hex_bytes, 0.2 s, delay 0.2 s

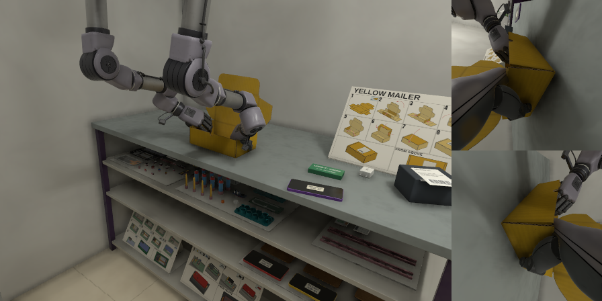R 99 387 1107, 46 71 54, -78 2 63, 6, tips 14 35 124, 21 57 123, 5 57 124, -12 57 122, -30 57 109. L -89 372 1238, 39 75 54, -84 5 54, 9, tips 13 -44 122, 22 -67 124, 5 -68 124, -13 -69 121, -33 -70 109. Base. Camera 406, 1 34 94, 100 -3 0

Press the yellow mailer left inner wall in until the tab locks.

800800800800800800FFF8008008008008008008008008008008008008008008008007FD8047B27F8832FFF8027DE80780182C7FE80081D80B80182F7FC801829800800800800
